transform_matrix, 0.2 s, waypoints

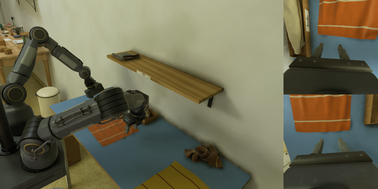R 509 -218 73, 1 26 -97, 100 0 1, 50. L 522 116 71, 28 -30 -91, -95 4 -30, 50. Base. Camera -74 -911 784, 60 64 -48, 75 -66 6
right matrix: -0.007 1.000 0.012 0.509 0.966 0.004 0.258 -0.218 0.258 0.013 -0.966 0.073; gripper: 0.050
left matrix: -0.124 -0.953 0.275 0.522 -0.954 0.039 -0.297 0.116 0.272 -0.299 -0.914 0.071; gripper: 0.050
base: 0.000 0.000 0.000

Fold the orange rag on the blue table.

right matrix: -0.005 1.000 0.004 0.487 0.979 0.004 0.204 -0.217 0.204 0.005 -0.979 0.075; gripper: 0.052
left matrix: -0.061 -0.987 0.148 0.504 -0.975 0.028 -0.219 0.111 0.212 -0.158 -0.964 0.072; gripper: 0.052
